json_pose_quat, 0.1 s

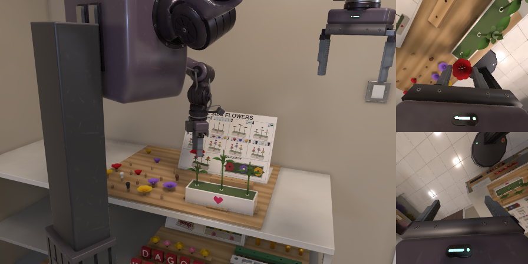R 290 -440 557, 0 0 -100, 0 100 0, 110. L 391 98 212, 0 0 -100, -48 -88 0, 48. Base. Camera -395 -692 622, 68 68 -29, 71 -70 3
{"right": {"position": [0.290, -0.440, 0.557], "rotation": [0.001, 0.001, -1.000, -0.001], "gripper": 0.110}, "left": {"position": [0.391, 0.098, 0.212], "rotation": [0.001, -0.969, 0.247, 0.001], "gripper": 0.048}, "base": [0.000, 0.000, 0.000]}

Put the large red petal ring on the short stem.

{"right": {"rotation": [0.001, 0.001, -1.000, 0.000]}, "left": {"position": [0.394, 0.096, 0.192], "rotation": [0.001, -0.969, 0.248, 0.000]}}
